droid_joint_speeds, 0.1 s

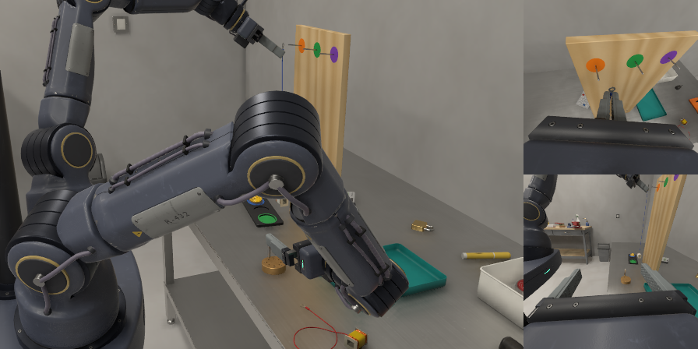R joints 26 50 11 95 51 78 32, 457 -96 998, -9 99 -7, 99 10 10, 110. L joints 35 17 18 68 13 47 133, 611 432 1238, 78 -18 -59, -22 -98 0, 3. Torso joints 540. Camera 89 -909 1433, 32 88 -35, 94 -33 1

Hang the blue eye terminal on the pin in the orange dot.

[0.00, 0.00, 0.00, 0.00, 0.00, 0.00, 0.00, 0.00, 0.10, 0.14, 0.10, -0.24, -0.07, 0.13, -0.01, 1.00, -0.001]
